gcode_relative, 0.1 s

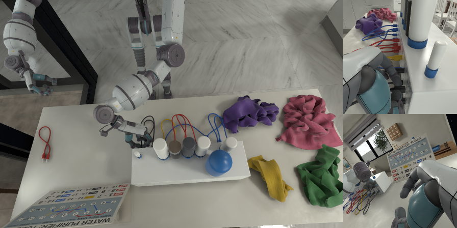R 471 -478 183, 9 90 -42, 98 -1 18, 11, tips 24 36 133, 26 80 136, 9 54 93. L 808 -16 90, 53 9 -84, 20 -98 1, 0, tips 19 -44 132, 28 -72 136, 9 -56 78. Base. Camera 1054 165 970, -43 -2 -90, 5 100 -5

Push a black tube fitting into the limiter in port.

T2 G91 G1 X1.0 Y0.5 Z-1.7 A0.1 B0.0 C0.5 S0.0
